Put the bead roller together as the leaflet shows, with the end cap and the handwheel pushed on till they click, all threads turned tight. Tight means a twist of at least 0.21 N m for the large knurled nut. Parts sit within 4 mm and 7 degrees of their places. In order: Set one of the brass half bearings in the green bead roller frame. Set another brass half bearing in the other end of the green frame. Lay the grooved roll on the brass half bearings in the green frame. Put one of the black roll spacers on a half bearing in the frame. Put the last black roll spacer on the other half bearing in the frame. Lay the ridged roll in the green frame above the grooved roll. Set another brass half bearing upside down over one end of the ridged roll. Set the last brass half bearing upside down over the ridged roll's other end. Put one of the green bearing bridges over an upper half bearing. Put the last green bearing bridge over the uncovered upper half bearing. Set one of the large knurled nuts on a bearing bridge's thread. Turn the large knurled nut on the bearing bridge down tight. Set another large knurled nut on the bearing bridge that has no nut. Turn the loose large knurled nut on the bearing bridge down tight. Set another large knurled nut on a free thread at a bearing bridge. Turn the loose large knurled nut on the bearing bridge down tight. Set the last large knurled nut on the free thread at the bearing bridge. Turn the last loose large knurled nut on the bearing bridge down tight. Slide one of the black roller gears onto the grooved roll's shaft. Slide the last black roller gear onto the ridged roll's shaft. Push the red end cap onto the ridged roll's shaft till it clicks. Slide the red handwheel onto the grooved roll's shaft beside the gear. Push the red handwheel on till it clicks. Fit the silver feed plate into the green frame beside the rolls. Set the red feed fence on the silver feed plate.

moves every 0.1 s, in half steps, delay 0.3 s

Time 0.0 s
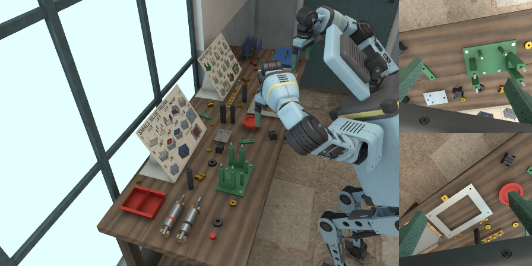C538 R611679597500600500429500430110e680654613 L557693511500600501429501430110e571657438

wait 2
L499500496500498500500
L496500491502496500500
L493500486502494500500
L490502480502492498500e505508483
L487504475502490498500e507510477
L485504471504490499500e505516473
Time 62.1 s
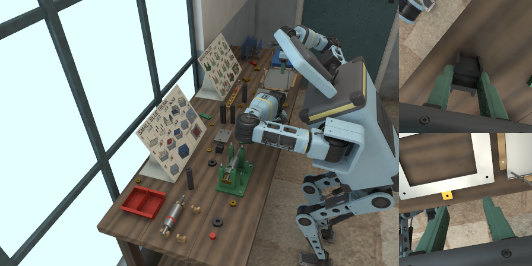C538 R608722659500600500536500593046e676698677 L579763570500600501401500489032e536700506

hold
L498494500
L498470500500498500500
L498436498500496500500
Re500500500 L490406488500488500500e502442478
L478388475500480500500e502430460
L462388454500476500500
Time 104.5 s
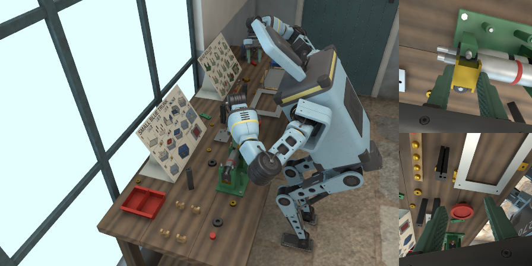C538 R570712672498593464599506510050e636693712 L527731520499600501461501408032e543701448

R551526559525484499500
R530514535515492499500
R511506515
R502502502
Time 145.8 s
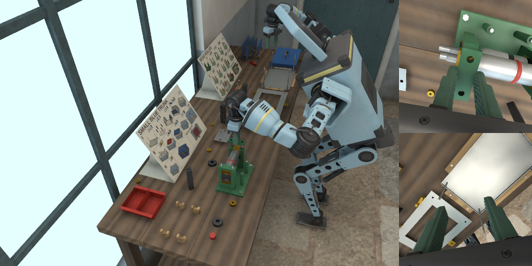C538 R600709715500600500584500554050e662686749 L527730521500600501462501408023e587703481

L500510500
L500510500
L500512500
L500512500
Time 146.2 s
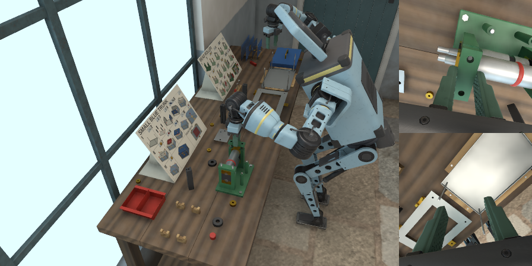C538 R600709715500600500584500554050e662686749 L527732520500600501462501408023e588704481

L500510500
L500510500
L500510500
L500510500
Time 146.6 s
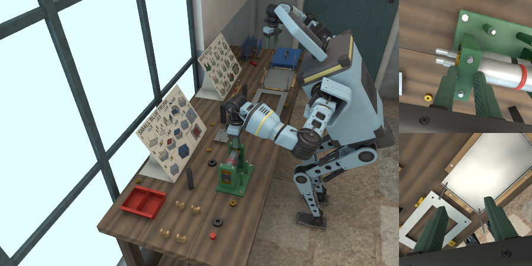C538 R600709715500600500584500554050e662686749 L527734520500600501462501408023e588704480

L500508500
hold
hold
L500500500
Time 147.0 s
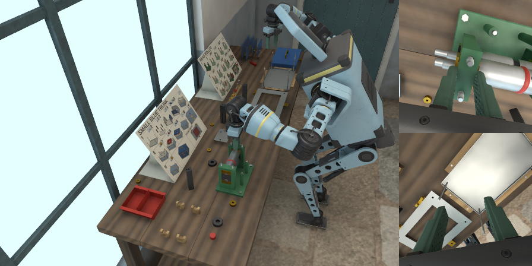C538 R601709715500600500584500554050e662686749 L527736520500600501462501408023e589704480

hold
hold
hold
L500500500500500500515
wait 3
L500498500500500500510
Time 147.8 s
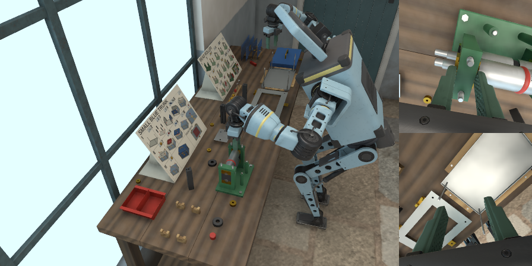C538 R600709715500600500584500554050e662686749 L527736520500600501462501408033e589704480

L501476504500498500500
L501450515500496500500
L506446552500494500500
L512460592500488500500
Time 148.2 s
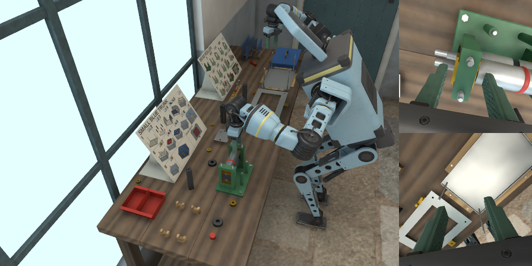C538 R600709715500600500584500554050e662686749 L527736521500600501462501408048e589704480

L517482620498484500500
L520504633498480500500
L520514636500478500500e440476553
L520518635502476500500e441472560
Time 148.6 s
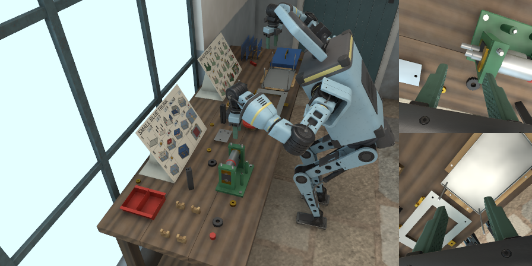C538 R601709715500600500584500554050e662686749 L529726538500600500470500405048e579700487

L520518635502474500500e436476573
L520520636500474500500e434478585
L519520638500474500500e436480593
L518520636502472500500e443480603
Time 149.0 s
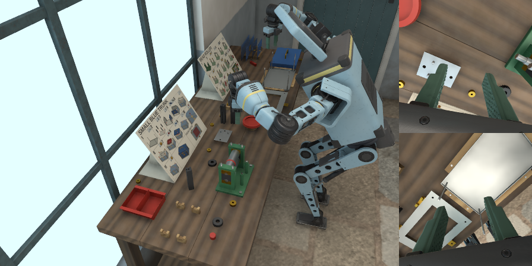C538 R600709715500600500584500554050e662686749 L534729567500600500487500401048e566695500

L518520634502472500500e450484606
L518518634502472500500e456486616
L518520636500474500500e465486622
L518522636500476502500
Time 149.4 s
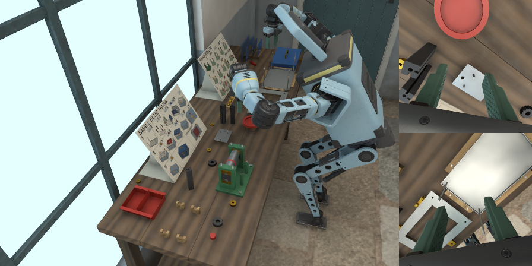C538 R600709715500600500584500554050e662686749 L538733597500600500507500400048e553690522

L518526632502476502500
L517534630502478502500
L515556617502482500500
L511576598502484500500e504530595
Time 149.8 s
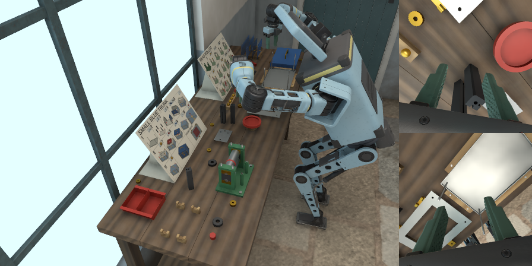C538 R600709715500600500584500554050e662686749 L543738626500600499526499403048e547689549

L506578560502488500500
L501566525502494502500
L497540504
L498514500
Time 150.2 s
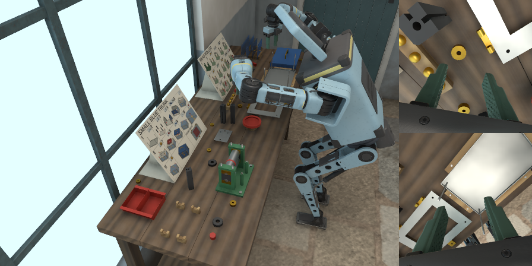C538 R600709715500600500584500554050e662686749 L546752647501600500537499407048e548695570

L498502498500500500500
hold
hold
hold
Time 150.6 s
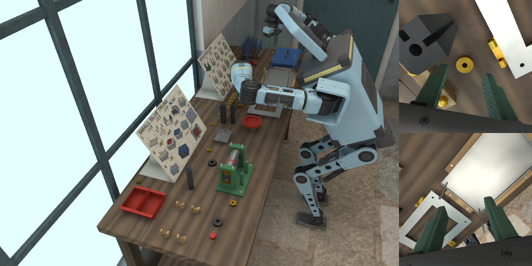C538 R600709715500600500584500554050e662686749 L546757647500600500538500407048e548698570

L500516502
L498532502
L498540502
L498536500
L500530500
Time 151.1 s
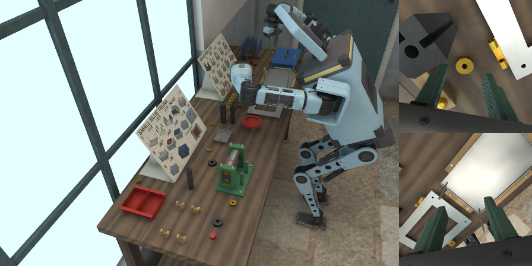C538 R601709715500600500584500554050e662686749 L546761648500600500538500407048e547700571

L500524500
L500516500
L500506500
hold
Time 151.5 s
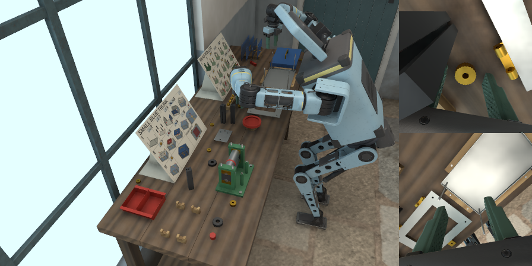C538 R600709715500600500584500554050e662686749 L545767648500600500538500407048e547703571

L500498500500500500467
hold
hold
L500500500
hold
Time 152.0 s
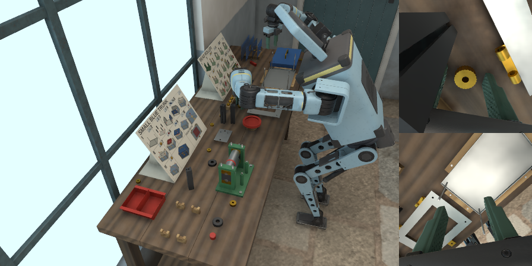C538 R600709715500600500584500554050e662686749 L545768648500600500538500407040e547704571

hold
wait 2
L500470500500498500500e501478496
L497436495500494500500e501460494
L485408481500484500500e500448478
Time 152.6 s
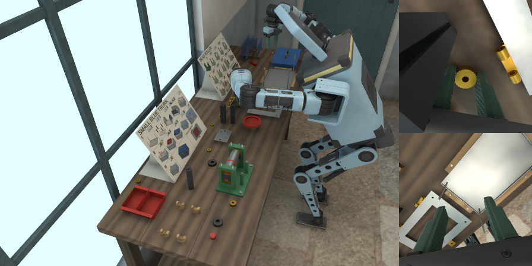C538 R600709715500600500584500554050e662686749 L545768648500600500538500407026e547704571

L475398460500474500500
L460404435500468500500
L449422416500464500500
L440442404500458500500e503472415
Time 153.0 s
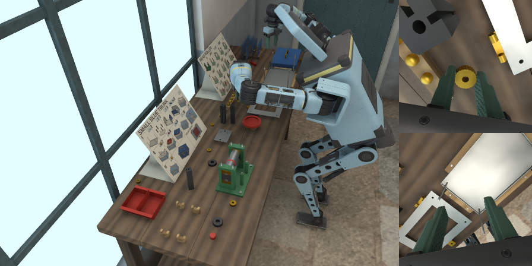C538 R601709715500600500584500554050e662686749 L542751643500600500548500412026e547694566

L436454400500454500500e506476418
L435464395500452500500e508488418
L434472391498450500500e512494421
L436478389498448500500e515498424
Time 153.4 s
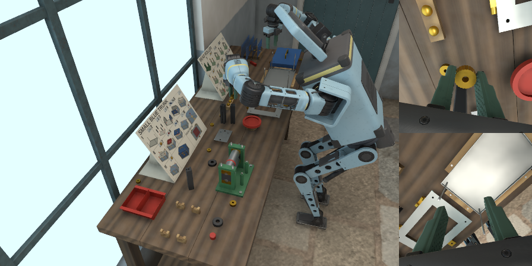C538 R600709715500600500584500554050e662686749 L530737624500600501572501431026e548688548

L441480388500446500500e519496426
L445478385500444500500
L452478382500444500500
L459478378500442502500
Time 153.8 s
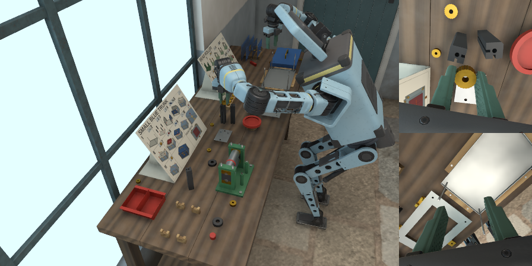C538 R600709715500600500584500554050e662686749 L516731600500600501593500464026e551687531

L467480377498442500500
L476480377498442500500e533498439
L482480376500442500500
L491478374500444500500
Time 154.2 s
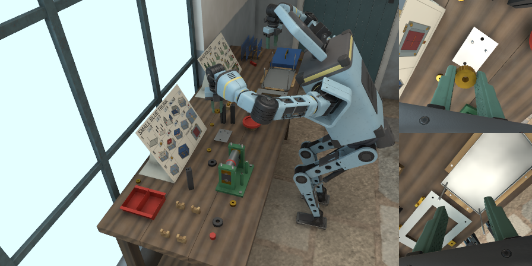C538 R600709715500600500584500554050e662686749 L507727574500600501600500507026e557688516

L497480373498446500500
L501480374498448500500
L505480373500450500500
L507480373500452500500e542508455
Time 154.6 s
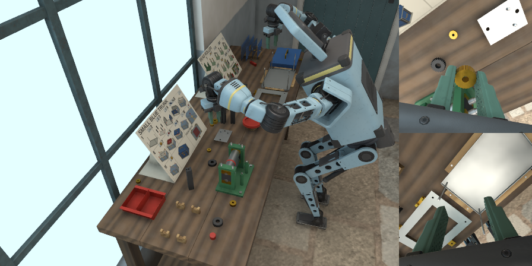C538 R600709715500600500584500554050e662686749 L504722546500600501588500547026e565690503

L509482373498454500500e538506463
L509488373498458500500e531510469
L509496375498462500500e525512475
L507518385498466500500e525516476
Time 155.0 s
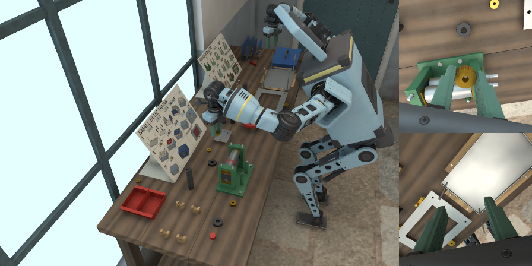C538 R600709715500600500584500554050e662686749 L506718518500600501565499576026e573692493

L507540404498472500500
L504550440500482500500
L500546478500492502500
L498530498
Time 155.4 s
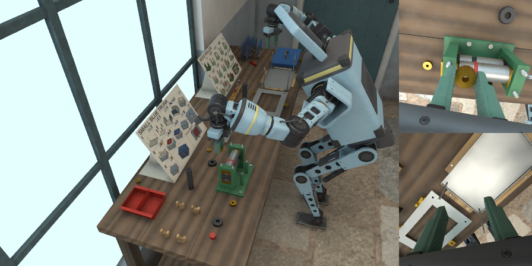C538 R600709715500600500584500554050e662686749 L507720496500600501545499589026e578694489

L500512500
L500502500500500500500
hold
hold
